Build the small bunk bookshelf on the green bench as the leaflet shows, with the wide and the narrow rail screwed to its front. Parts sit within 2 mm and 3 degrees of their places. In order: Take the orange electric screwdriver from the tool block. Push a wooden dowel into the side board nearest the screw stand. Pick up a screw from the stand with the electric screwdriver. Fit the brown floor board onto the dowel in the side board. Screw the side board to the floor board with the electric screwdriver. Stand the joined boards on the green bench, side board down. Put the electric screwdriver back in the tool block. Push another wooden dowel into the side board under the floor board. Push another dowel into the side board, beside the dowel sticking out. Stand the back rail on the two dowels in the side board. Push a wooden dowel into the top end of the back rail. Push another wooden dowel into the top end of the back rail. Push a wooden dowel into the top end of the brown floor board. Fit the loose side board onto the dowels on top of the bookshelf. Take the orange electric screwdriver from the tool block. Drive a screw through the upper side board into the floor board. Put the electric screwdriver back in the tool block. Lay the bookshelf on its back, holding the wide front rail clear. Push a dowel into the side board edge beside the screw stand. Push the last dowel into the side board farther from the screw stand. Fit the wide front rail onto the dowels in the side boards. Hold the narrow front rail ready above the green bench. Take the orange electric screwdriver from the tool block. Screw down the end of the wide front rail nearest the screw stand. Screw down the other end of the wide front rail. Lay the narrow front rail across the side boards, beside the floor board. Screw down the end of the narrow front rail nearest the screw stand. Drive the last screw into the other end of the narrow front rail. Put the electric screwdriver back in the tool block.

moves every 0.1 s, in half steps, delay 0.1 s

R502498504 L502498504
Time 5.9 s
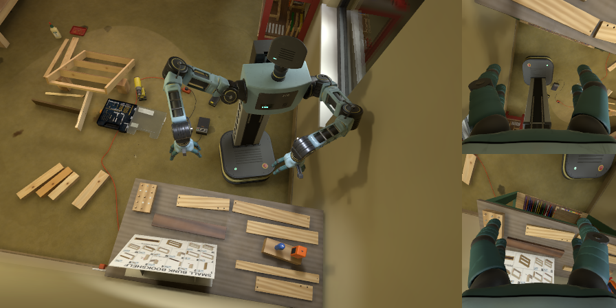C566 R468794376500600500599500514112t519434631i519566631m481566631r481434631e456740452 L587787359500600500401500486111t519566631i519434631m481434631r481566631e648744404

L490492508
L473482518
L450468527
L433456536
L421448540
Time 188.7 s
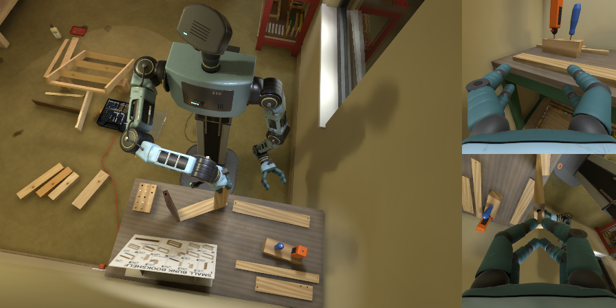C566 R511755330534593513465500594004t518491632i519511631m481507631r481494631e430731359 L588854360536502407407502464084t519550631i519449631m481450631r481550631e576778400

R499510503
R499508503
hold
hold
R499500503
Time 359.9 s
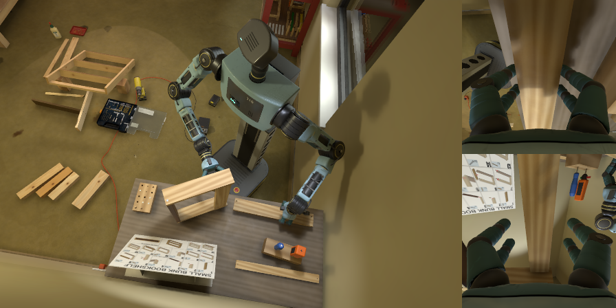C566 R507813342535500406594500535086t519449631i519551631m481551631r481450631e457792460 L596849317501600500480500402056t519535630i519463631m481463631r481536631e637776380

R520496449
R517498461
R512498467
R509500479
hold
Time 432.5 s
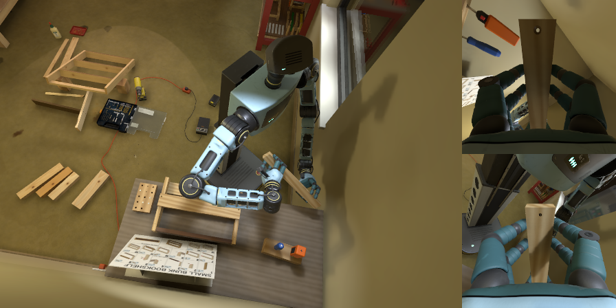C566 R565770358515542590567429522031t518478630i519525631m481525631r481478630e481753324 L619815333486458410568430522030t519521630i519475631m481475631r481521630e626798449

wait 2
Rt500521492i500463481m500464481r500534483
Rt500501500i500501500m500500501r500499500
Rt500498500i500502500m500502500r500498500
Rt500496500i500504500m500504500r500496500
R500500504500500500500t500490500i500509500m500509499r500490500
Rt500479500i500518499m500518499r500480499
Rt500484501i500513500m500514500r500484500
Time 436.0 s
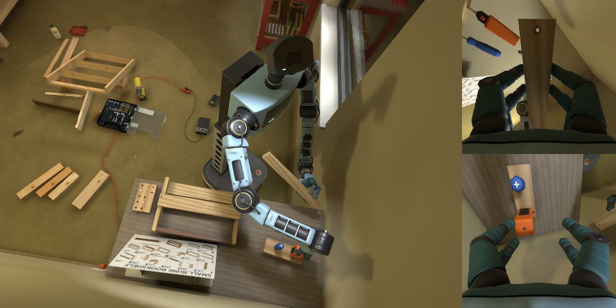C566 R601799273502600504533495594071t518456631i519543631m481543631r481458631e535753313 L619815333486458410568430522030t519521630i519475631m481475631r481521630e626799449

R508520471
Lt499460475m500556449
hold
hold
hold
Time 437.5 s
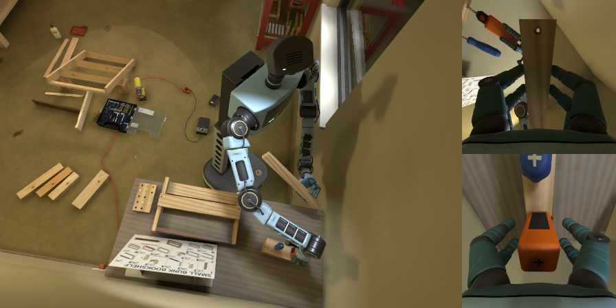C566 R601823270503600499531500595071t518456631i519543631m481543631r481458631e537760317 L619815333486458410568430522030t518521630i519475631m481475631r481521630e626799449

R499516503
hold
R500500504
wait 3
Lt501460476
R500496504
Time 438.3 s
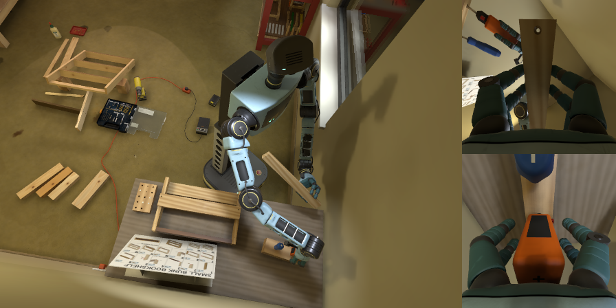C566 R601826270503600498531501595071t518456631i519543631m481543631r481458631e538761317 L619815333486458410568430522030t518521630i519475631m481475631r481521630e626799449

hold
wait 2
Rt500505500i500495500m500495500r500505500
hold
Rt500505500i500495500m500495500r500505500
Rt500505500i500495500m500495500r500505500
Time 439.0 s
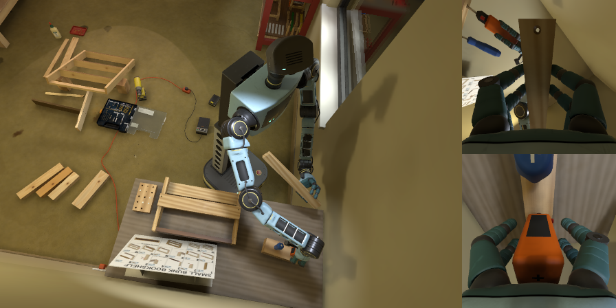C566 R601825270503600498531501595063t518461631i519539631m481539631r481461631e538761317 L619815333486458410568430522030t519521630i519475631m481475631r481521630e626799449

Rt500505500i500495500m500495500r500505500
Rt500505500i500495500m500495500r500505500
Rt500505500i500495500m500495500r500505500
Rt500505500i500495500m500495500r500505500
Rt500505500i500495500m500495500r500505500 Li500556449
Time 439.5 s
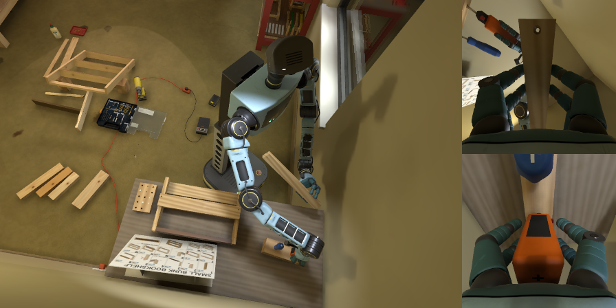C566 R601825270503600498531501595047t518469631i519532631m481532631r481468631e538761317 L619815333486458410568430522030t519521630i519475631m481475631r481521630e626799449

Rt500505500i500495500m500495500r500505500
Rt500505500i500495500m500495500r500505500
Rt500501500i500495500m500495500r500505500
Rt500501500i500499500m500499500r500501500
Rt500518494i500473491m500473491r500526491
Rt500535483i500452472m500453472r500547472
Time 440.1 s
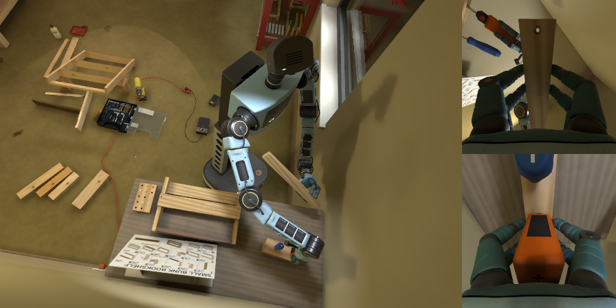C566 R601825270503600498531501595037t518474631i519527631m481526631r481474631e538761317 L619815333486458410568430522030t519521630i519475631m481475631r481521630e626799449

Rt500543473i500443452m500444452r500556453
Rm500445453r500555454
R497496503500500500500t500537480i500447460m500449462r500550464
Rt499534483i500449465m500451467r500546469
Rt499537479i500446458m500448460r500549463
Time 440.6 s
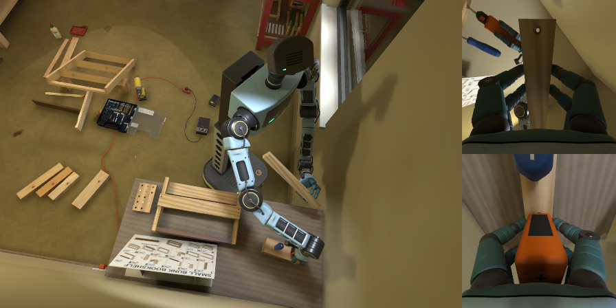C566 R601826270503600499531500595035t519476630i519527631m481525631r481477630e538761317 L619815333486458410568430522030t519521630i519475631m481475631r481521630e626799449

Rt499540475i500443451m500445453r500552456
hold
hold
R497466503
R496432506 Lt500461477m500556448
R499396513
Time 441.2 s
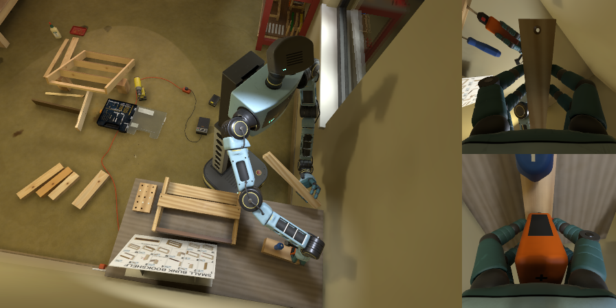C566 R601820270503600499531500595034t519476630i519526631m481524631r481477630e537760316 L619815333486458410568430522030t519521630i519475631m481475631r481521630e626799449

R501380528
R505386556
R511400586
R515422611
R517438621
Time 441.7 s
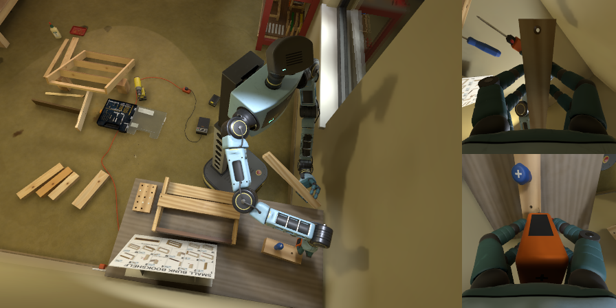C566 R603800282503600498531501595034t519476630i519526631m481524631r481477630e530755313 L619815333486458410568430522030t519521630i519475631m481475631r481521630e626799449

R516452614
R514462598
R509474565
hold
hold
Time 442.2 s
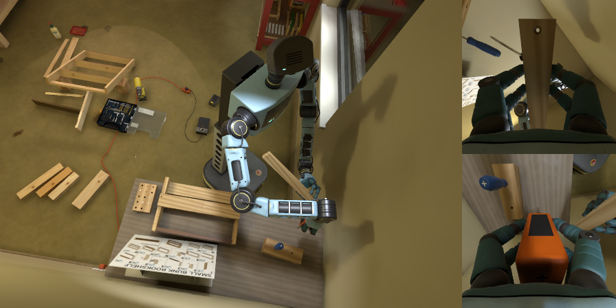C566 R605793300503600498531501595034t519476630i519526631m481524631r481477630e530756313 L619815333486458410568430522030t519521630i519475631m481475631r481521630e626799449

R498496505
hold
hold
R500490504t500540477r500552457 L500494504e506492498
R500478504e505486502 L500480504e505480496
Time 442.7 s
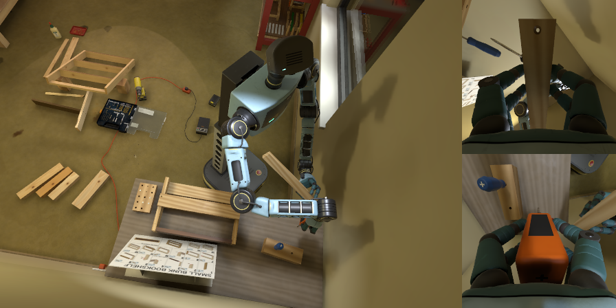C566 R605793300503600499531500595034t519476630i519526631m481524631r481477630e530756313 L619815333486458410568430522030t519521630i519475631m481475631r481521630e627798449

R500460504e505468502 L501462502e503462497
R500444504e505454502 L499444503e502452499
R500436504e506444500 L499436503e503446503
R500436504e506444500 L500436504e503448503
R499444503e504448500 L502446504501500502500e501448497
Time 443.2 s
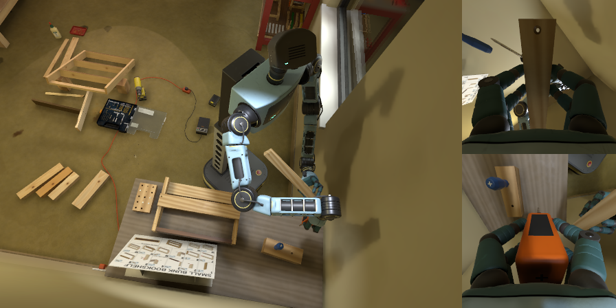C566 R605781300503600499531500595034t520476630i519526631m481524631r481477630e530747313 L619803333486458410568430522030t519521630i519475631m481475631r481521630e627789449

R499462503e503458501 L500464504e496454491
L499482503
hold
hold
hold
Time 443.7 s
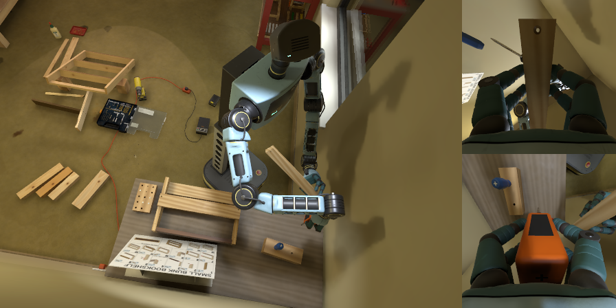C566 R605778300503600499531500595034t520476630i519526631m481524631r481477630e530742314 L619800333486458410568430522030t519521630i519475631m481475631r481521630e627783449

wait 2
B499500495
B499500486
B498500475
B497500465
Ri501444450r501552457 Lt499461478i500556448 B495500455
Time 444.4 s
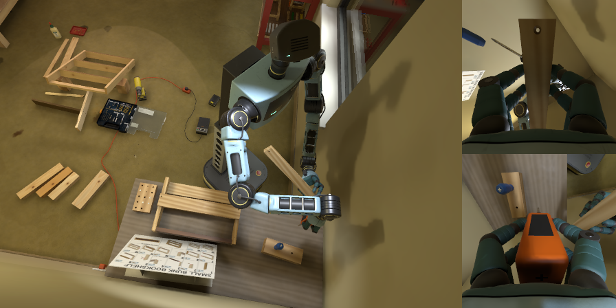C566 R598778298503600499536500593034t520476630i519526631m481524631r481477630e522742316 L614800330482458411569430518030t519521630i519475631m481475631r481521630e627783444

B495500447
B494500439
B494500433
B493500427
B493500423
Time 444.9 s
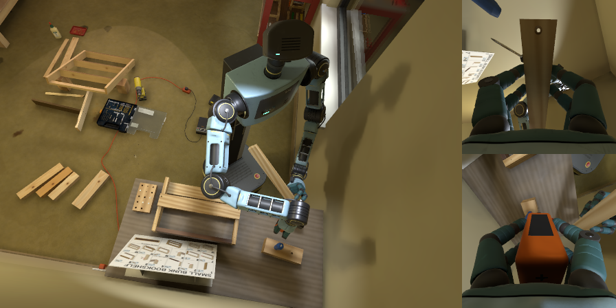C566 R565778292503600498555500583034t520476630i519526631m481524631r481477630e493742327 L587800321463458417572430503030t518522630i519475631m481475631r481521630e626783428

B493500420
B492500418
B492500418
B492500420
B493500422
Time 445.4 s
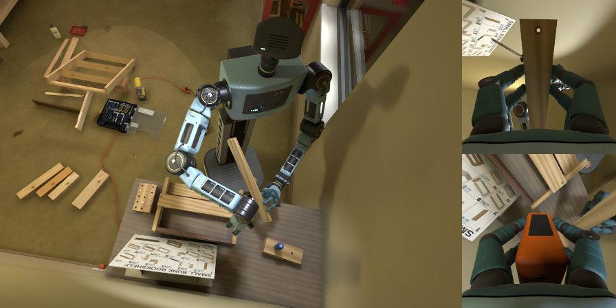C566 R520778297502600497577500563034t520476630i519526631m481524631r481477630e462742352 L550800317440458432569430482030t518522630i519475631m481475631r481521630e618783408

B493500426
B494500431
B494500438
Ri501444449m501446452r501552457 B495500445
B496500453
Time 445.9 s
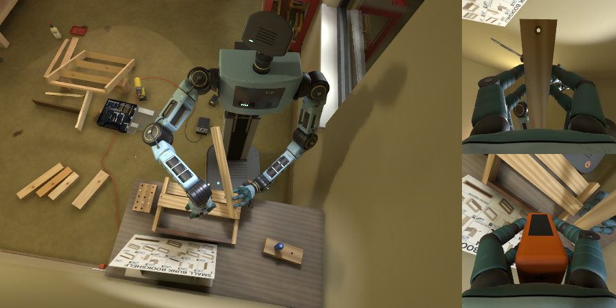C566 R484778311501600497591500542034t520476630i519526631m481524631r481477630e442742378 L518800323425458449562430465030t518522630i519475631m481475631r481521630e608783395

B497500463
Ri501444450m501446452r501552457 B497500473
B498500483
Rt498539478i501444450m501446453r501552458 B499500492
hold
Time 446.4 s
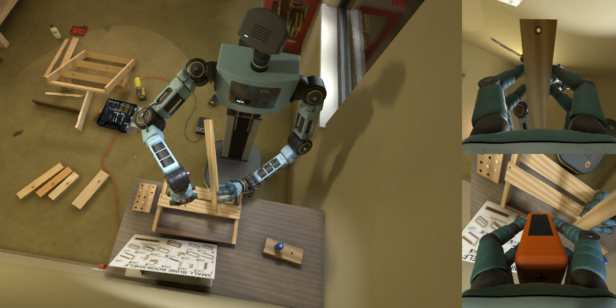C566 R470778320501600497595500531034t520476630i519526631m481524631r481477630e437742388 L505800328419458458558430458030t518522630i519475631m481475631r481521630e603783390

Ri501444450m501446453r501552458
Ri501444450m501446452r501552458
hold
hold
R487504510500490500500
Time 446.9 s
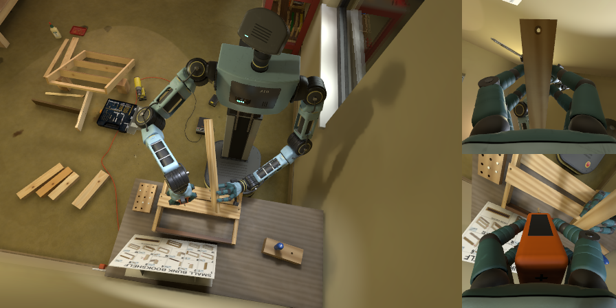C566 R470778320501600497595500532034t518476630i519526631m481524631r481477630e437742388 L505800328419458458558430458030t518522630i519475631m481475631r481521630e603783390

R469514515501480502500
R451524522501468502500
R438530527501460502500 L502498499502500499500
R430532530501456502500 L506502478503496492500
R428534531501454502500 L513504452506492483500
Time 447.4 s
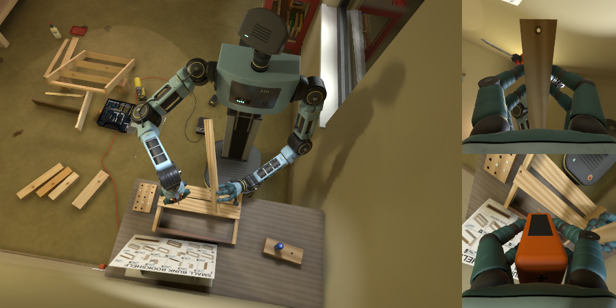C566 R460784324501600497585501552034t518476630i519526631m481524631r481477630e431742395 L505800327419460457557430458030t518522630i519475631m481475631r481521630e603783390

R430534529501454502500 L522506422510486472500
R431534528501454502500 L531508406512482467500
R431534528502454504500 L540508395515480464500
R430534530502454504500 L548506394515478464500
R430534530501454502500t500539478i501444449m501446452r501552458 L555502396517476463500
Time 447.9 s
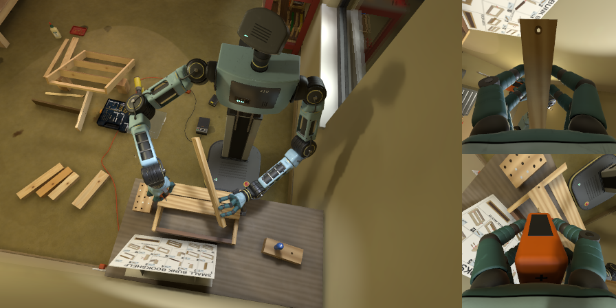C566 R443793330500600499560501580034t518476630i519526631m481524631r481477630e425741405 L512803305419486443543420458030t518522630i519475631m481475631r481521630e608780385

R430532530501454502500 L562498397517476463500
R430532530501454502500 L568492401518476465500
R430534530501454502500 L576488405518476465500
R430536529501454502500 L582484410519474466500
R433538527501456502500 L589480416520472468500
